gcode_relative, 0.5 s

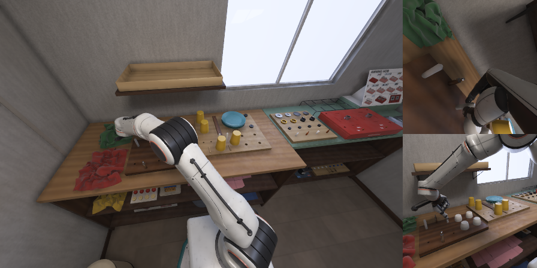R 689 351 928, 4 -40 -92, 100 1 4, 1, tips 20 49 176, 23 78 178, 9 64 89, -14 61 79, -31 60 72. Base. Head -8 45. Camera 21 146 1591, 70 -10 -70, -14 -99 0

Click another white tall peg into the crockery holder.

G91 G1 X1.1 Y0.2 Z10.3 A0.0 B0.0 C0.0 S0.0
M100 (thumb) -0.9 -0.2 0.3
